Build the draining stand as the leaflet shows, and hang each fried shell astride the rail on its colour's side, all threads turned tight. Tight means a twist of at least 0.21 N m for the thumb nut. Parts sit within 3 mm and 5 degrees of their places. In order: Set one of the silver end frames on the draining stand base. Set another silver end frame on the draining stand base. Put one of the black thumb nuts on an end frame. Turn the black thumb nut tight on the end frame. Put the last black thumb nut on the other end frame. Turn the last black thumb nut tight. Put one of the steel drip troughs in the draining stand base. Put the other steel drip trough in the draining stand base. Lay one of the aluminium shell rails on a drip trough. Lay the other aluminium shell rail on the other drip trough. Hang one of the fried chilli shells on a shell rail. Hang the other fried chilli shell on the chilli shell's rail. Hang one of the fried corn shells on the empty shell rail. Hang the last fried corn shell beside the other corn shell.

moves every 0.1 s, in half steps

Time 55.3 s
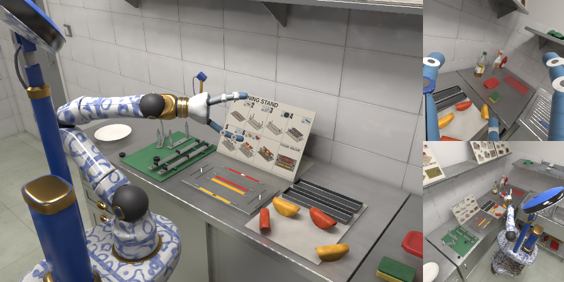C528 R516611500600508495494516402142t500418647i571541647m429541647e375624521

hold
B502505500
B508517500
B514529500
B516535500
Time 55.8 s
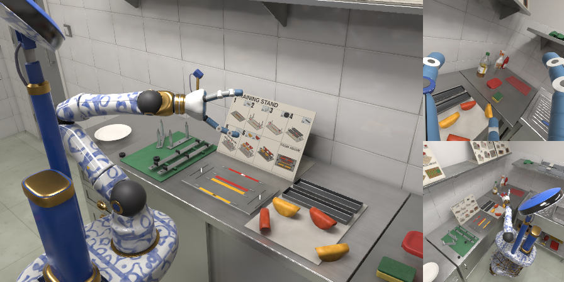C528 R513611506600508496494516402142t500418647i571541647m429541647e373624527

B514531500
B509519500
hold
hold
hold
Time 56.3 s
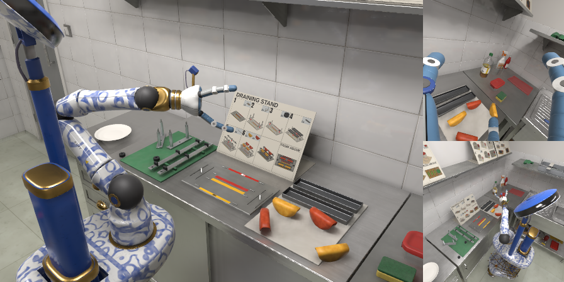C528 R509611515600508495494516402142t500418647i571541647m429541647e369624536

hold
hold
hold
Rt500503500i497498500m503499500
R500500503t500509500i493496500m507496500
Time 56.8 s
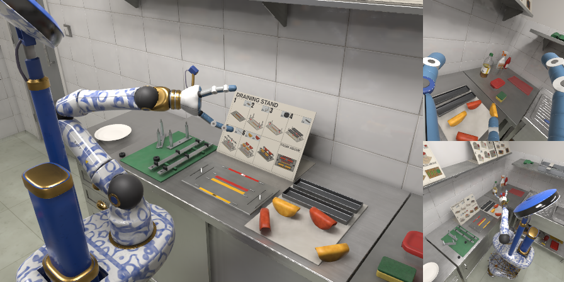C528 R509611515600507495494516402142t500419647i570540647m430540647e369624536

Rt500512500i490494500m510494500
Rt500510500i491495500m509494500
Rt500507500i491495500m509495500
Rt500506500i491495500m509495500
Rt500505500i491495500m509495500
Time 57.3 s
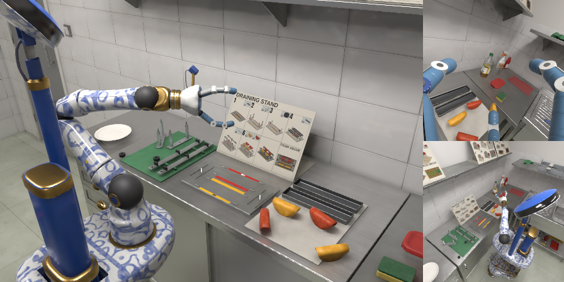C528 R509611516600507495494516402110t500435647i554531647m446531647e369624536

R502500501t500506500i491495500m509495500
R505502504499500502500t500507500i491495500m509495500
R512506507495498503500t500508500i491495500m509495500
R522512515489496507500t500508500i490494500m510494500
R529520521484492510500t500508500i490494500m510494500
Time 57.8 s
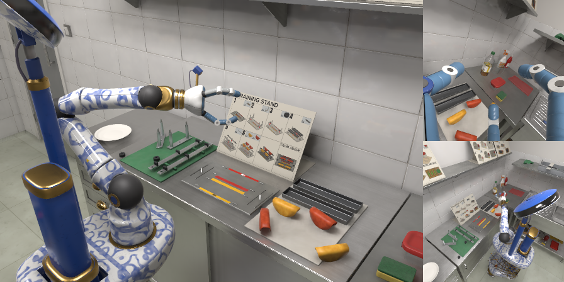C528 R512613518599511497496511401081t500447647i540523647m460523647e371622536

R536528532478490511500t500508500i490494500m510494500
R544534541474486513500t500508500i489494500m511494500
R548540552472482516500t500511500i489494500m511494500
R551546564469478516500t500512499i490494499m510494499
R551554577468472515500t500513499i495497499m505497499
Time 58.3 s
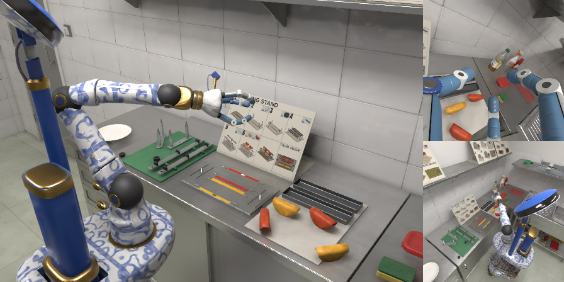C528 R525624532597525507511486402047t500463647i525514647m475514647e381610529

R548556590468466515500t500513500i497498500m503498500
R528536612484460513500t500502500i496497499m504497499
R498500634510454516500t500510496i483490493m517490493e555456421
R474478648527450521500t500503500i499500500m501500500e560458409
R464478648530452529500t500510498i492496497m508496497e570464415
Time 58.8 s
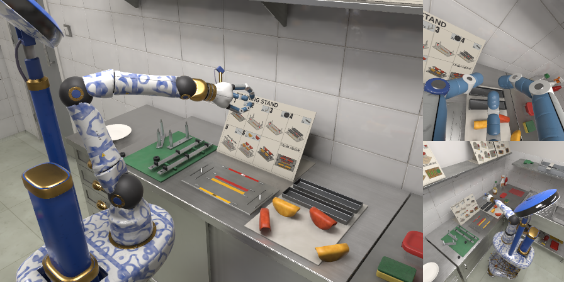C528 R527629561585536538545488411023t500475645i514508643m486508643e397597513

R458486648527452534500t500499502i508505503m492505503e585470429
R449496646522454536500e595476448
R441508645516456538500e602482469
R433522644509458540500e605490494
R426538640500462541500e600498519
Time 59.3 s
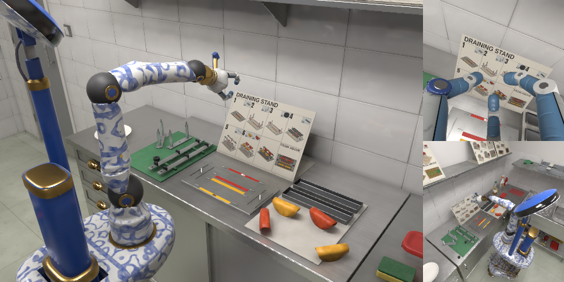C528 R511631604545551573574524437035t500474647i522513646m478513646e420592503

R416550637494466539500e593506541
R406562633487470536500e581512559
R397574625482472532500e567520577
R392582616477476528500e550526588
R386586604474480523500e532530595
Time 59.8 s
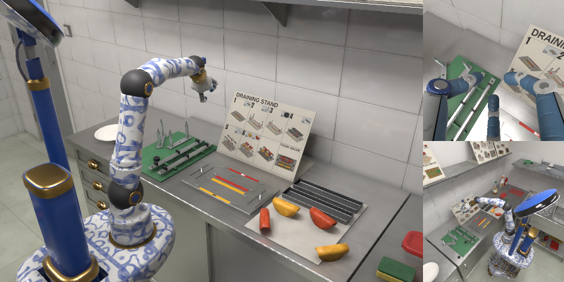C528 R485650637510571570578538451035t500474647i522513646m478513646e440596519

R382588593472484516500e512534597
R381590579470486509500e496538594
R383588565472488503500e483540589
R387582555474492500500e471538581
R394574543478494495500
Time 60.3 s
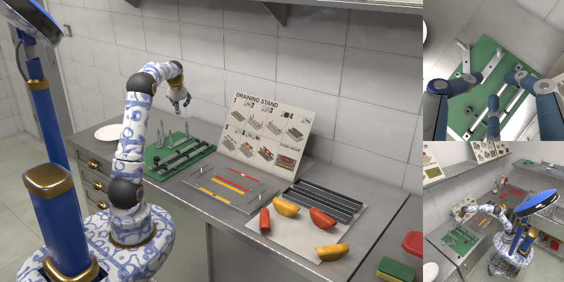C528 R454674655499587549582529450035t500474647i522513646m478513646e438606543

R401566534479494491500
R409560527482494491500
R420550520485496490500
R433542513489498491500
R444534509492498491500
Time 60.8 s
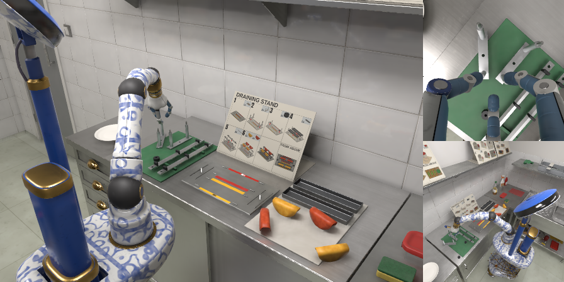C528 R433688661505593536585515450035t500474647i522513646m478513646e427615557

R458526505495498493500
R471514505497500495500
R486506502
hold
hold
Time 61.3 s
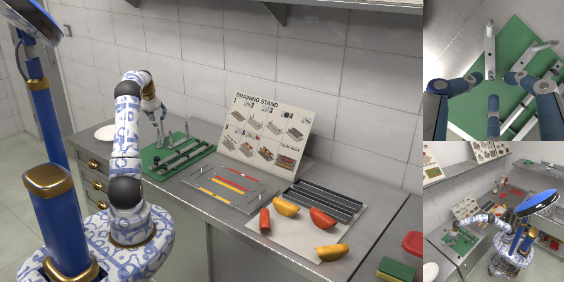C528 R428691661508594534586510450035t500474647i522513646m478513646e423618560

hold
R500500500
R500506500
R502516501
R500530503
R500542503
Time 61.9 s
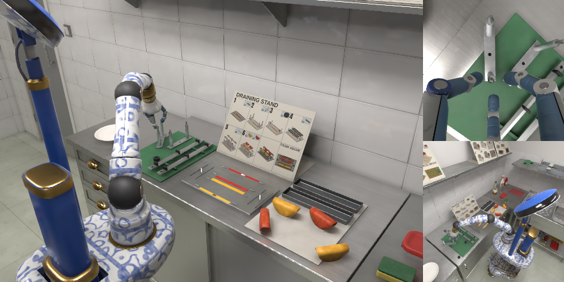C528 R428695662508594534586511450035t500474647i522513646m478513646e423618561

R500552503
R502556501
R500558500
R500558500
R500554500
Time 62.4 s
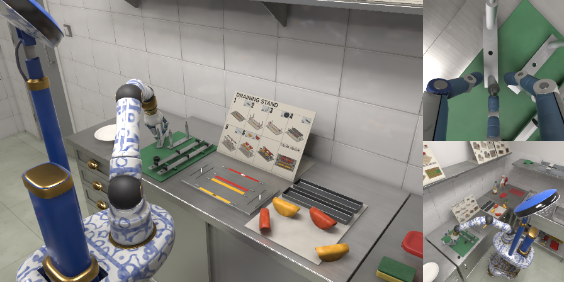C528 R428711662508594534586510450035t500474647i522513646m478513646e423622564

R500542500
R498526499
R500512500
hold
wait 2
Rt500504500i497498500m503498500
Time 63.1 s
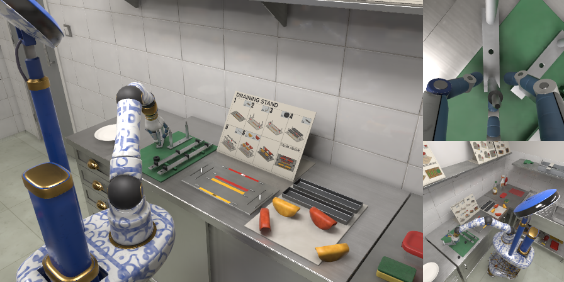C528 R428716662508594534586511450035t500474647i522513646m478513646e422624566

Rt500505500
Rt500505500i496498500m504498500
Rt500505500i496498500m504498500
Rt500505500i496498500m504498500
Rt500505500i496498500m504498500
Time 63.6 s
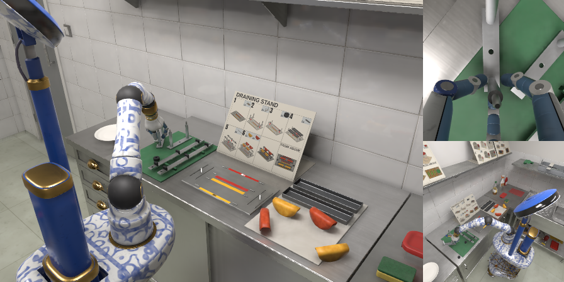C528 R428716662508594534586511450022t500482647i517510646m483510646e422624566

Rt500505500i496498500m504497500
Rt500505500i496497500m504497500
Rt500501500i496497500m500499500
Rt500499500i496497500m499500500
Rt500504498i497498498m505497498
Rt500517492i483490489m520488489
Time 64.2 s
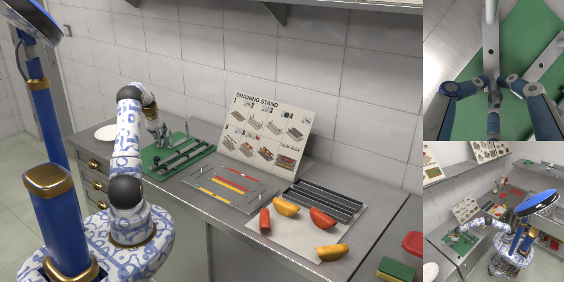C528 R428715662508594534586511450015t500485647i512507647m485509647e422624566

Rt500525486i474485480m529483480
Rm527484480
R501492498t500522487
R501478498m525483481
R500458500
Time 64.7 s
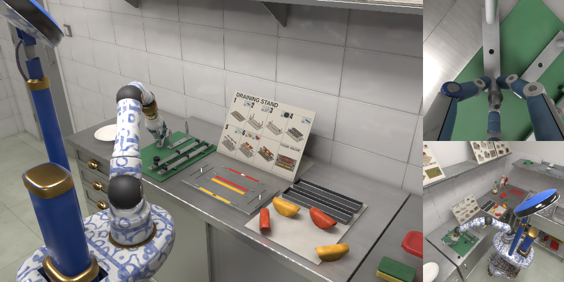C528 R428714662508594533586510450011t500488646i511506646m488508646e422624565

R500436500
R500420497t500525484i472484477m528481477
R503414493t500527482i469482473m531480473
R513418484t500530479i467480469m534478469
R527424470
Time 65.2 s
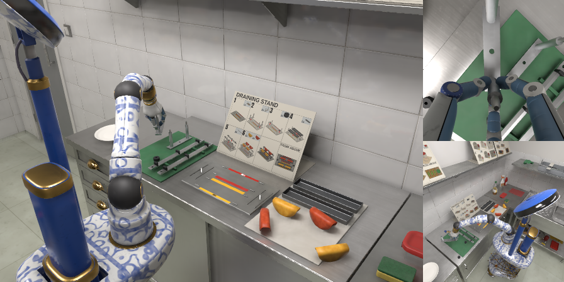C528 R429695661508594534586511450010t500488646i510506645m488508646e423617560

R542438451500502500500i467481470
R553456434499508502500
R562474426499512502500
R565490422497514500500
R572502417498514499500
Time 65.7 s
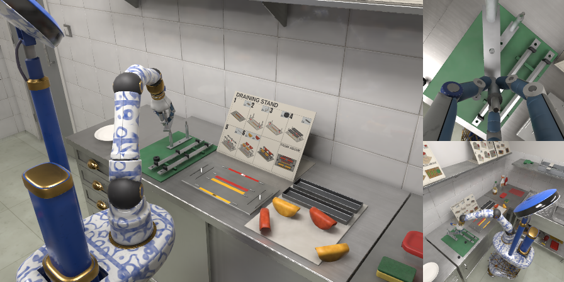C528 R441685646509594533583511445010t500488646i510506645m488508646e427605545

R572510414497514500500
R572514414497516500500
R572514414497516500500
R572514414498516499500
R572514414500516500500
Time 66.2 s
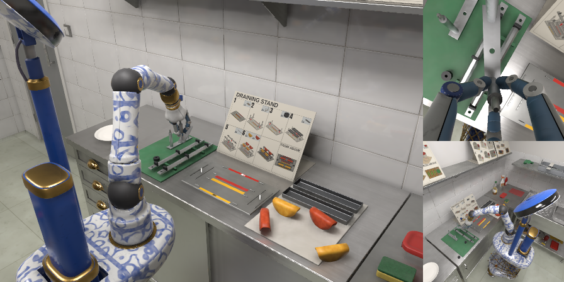C528 R461688621514594530574510433010t500488646i510506645m488508646e430598530

R570516415499518502500
R572516414497518500500m533477469
R572514414498518499500
R570514415498518499500
R570514415498518499500
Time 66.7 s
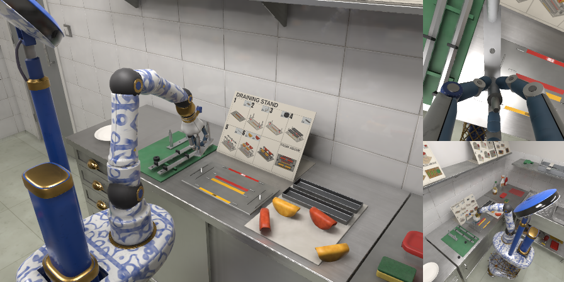C528 R480693598518595527562510422010t500488646i510506645m488508646e432595519

R572516417498518499500
R572516414498516499500
R572514414501516498500
R572514414501518498500
R572514414498516499500
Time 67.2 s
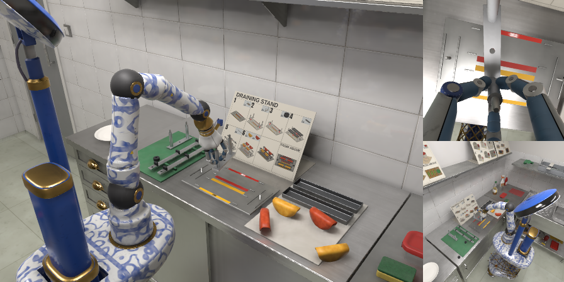C528 R497697577522594525550511414010t500488646i510506645m488508646e435594513

R570516415498516499500
R570516415500514497500
R569516417501514498500
R568516419501512498500
R565518422500512497500
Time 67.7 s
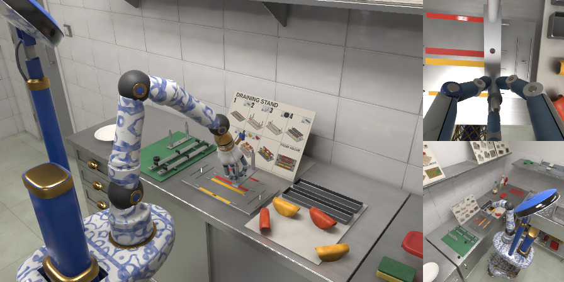C528 R517702553525594521538511408010t500488646i510507645m488508646e441595513

R560520428500510497500
R549522442500508497500
R533522459
R519516477i468480471m533476469
R508508491
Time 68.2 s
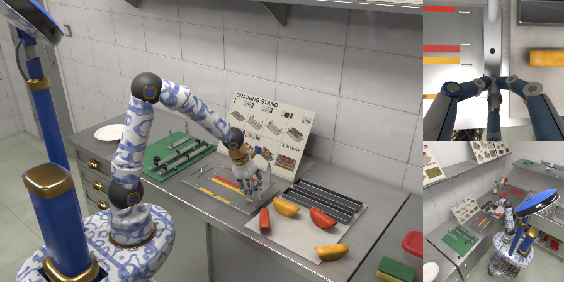C528 R528707540527594520533510406010t500488646i510507645m488508646e449597514

hold
R498498499
hold
R498500499502500501500
R497502500501500506500
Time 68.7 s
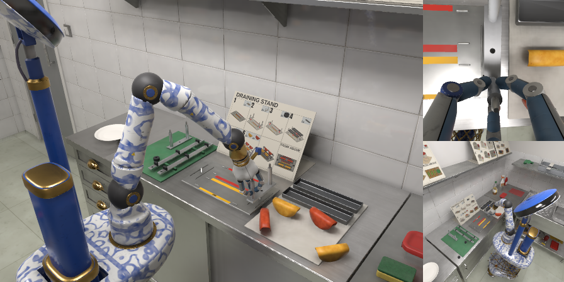C528 R528708539527594520533510406010t500488646i510506645m488507646e449597514

R497504500499498507500
R497504500
R498506499
R498508499502500501500
R500508500
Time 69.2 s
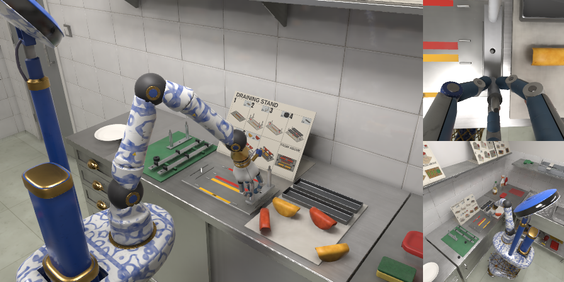C528 R528710539523595520533511406010t500488646i510506645m488507646e451598515

R500508500
R500508500
R500510500
R500510500
R500510500
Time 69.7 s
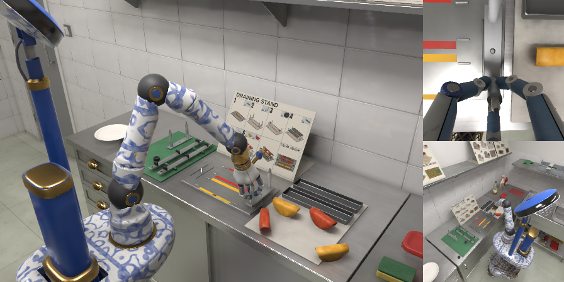C528 R528712539523595520533511406010t500488646i510506645m488507646e453599516

R500508500
R500508500
R500508500i469479471
R500510500
R500508500
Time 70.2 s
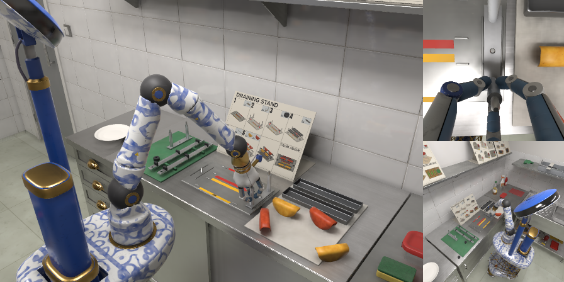C528 R528715539523595520533511406010t500488646i510506645m488507646e455599516

R500498500
hold
hold
hold
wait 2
R499500502500500500500t499526483i473482477m529480475
